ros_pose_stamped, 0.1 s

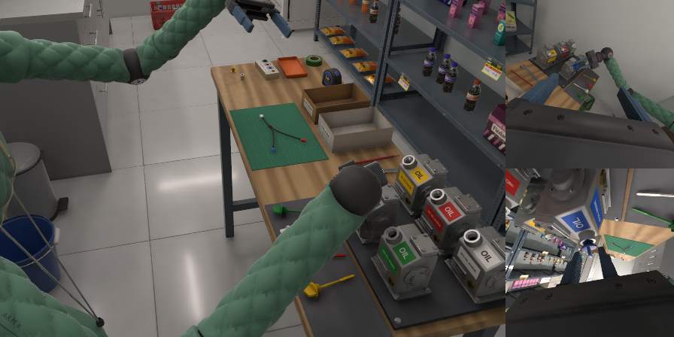R 927 -237 1005, 41 74 -54, -86 12 -49, 32. L 817 95 1218, 25 -92 -30, -88 -35 33, 110. Camera 537 -927 1630, 18 77 -62, 97 -23 0
right_pose: {position: {x: 0.9268, y: -0.2374, z: 1.0048}, orientation: {x: -0.654, y: 0.585, z: 0.105, w: 0.468}}
right_gripper: {position: 0.0315}
left_pose: {position: {x: 0.8167, y: 0.0950, z: 1.2180}, orientation: {x: 0.719, y: -0.368, z: 0.400, w: 0.434}}
left_gripper: {position: 0.1100}

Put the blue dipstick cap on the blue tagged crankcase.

right_pose: {position: {x: 0.9261, y: -0.2375, z: 1.0049}, orientation: {x: -0.655, y: 0.583, z: 0.104, w: 0.468}}
right_gripper: {position: 0.0398}
left_pose: {position: {x: 0.8165, y: 0.0951, z: 1.2181}, orientation: {x: 0.718, y: -0.368, z: 0.400, w: 0.434}}
